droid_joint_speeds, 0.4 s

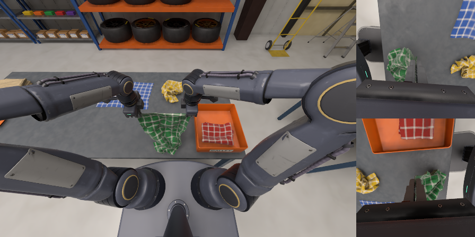R joints -29 20 6 111 -27 58 -41, 380 -58 1084, 11 -1 -99, -99 0 -11, 2. L joints -5 7 8 118 -27 57 -63, 376 197 1084, 11 0 -99, 99 0 11, 2. Torso joints 582. Base. Head 0 58. Camera 41 0 1581, 53 0 -85, 0 -100 0

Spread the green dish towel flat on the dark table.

[0.18, 0.39, -0.07, -0.23, -0.05, -0.21, -0.16, 1.00, 0.08, 0.50, -0.07, -0.26, -0.10, -0.19, 0.00, 1.00, 0.000, 0.000, 0.000, 0.000, 0.00, 0.00]
